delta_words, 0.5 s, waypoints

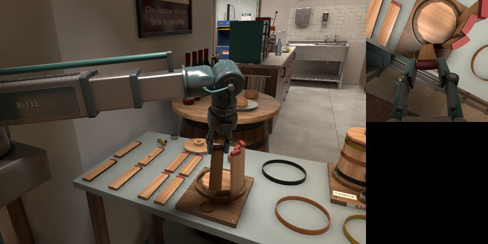R 94 337 660, -3 95 30, 100 1 7, 35. Base. Camera 557, -1 36 93, 100 2 0

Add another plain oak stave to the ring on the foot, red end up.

R right 21 down 2 near 8 ccw 1 close 9 B500500500
